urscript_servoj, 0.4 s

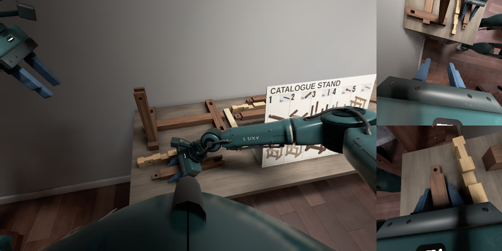R joints 71 24 -109 96 -80 32 -47, 357 61 817, -16 65 -74, 97 25 0, 43. L joints 98 70 -77 97 107 -101 -48, 441 346 1127, 5 -25 -97, -98 -19 0, 43. Torso joints 423. Base. Head 0 48. Camera 108 0 1350, 67 0 -74, 0 -100 0
servoj([1.2365, 0.4210, -1.8941, 1.6765, -1.3933, 0.5515, -0.8237]) # right
rq_move(156) # right
servoj([1.7162, 1.2182, -1.3398, 1.6851, 1.8718, -1.7572, -0.8326]) # left
rq_move(156) # left
set_torso([0.423])
set_base([0.000, 0.000, 0.0000])
set_head([-0.0012, 0.8368])

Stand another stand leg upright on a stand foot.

servoj([1.2370, 0.4211, -1.8943, 1.6770, -1.3938, 0.5514, -0.8228]) # right
rq_move(254) # right
set_head([-0.0029, 0.8346])
